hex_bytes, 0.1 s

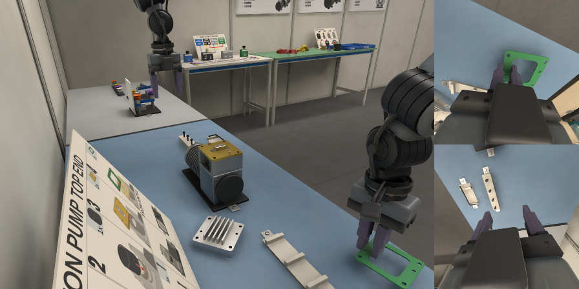R -168 212 886, 0 100 0, -89 0 -45, 68. L 279 398 394, 0 100 0, 61 0 -79, 17. Base. Camera 434, -1 42 91, 100 3 0

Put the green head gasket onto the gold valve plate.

80080080080080080046F7DB7337497FF7FB817FF3800800800
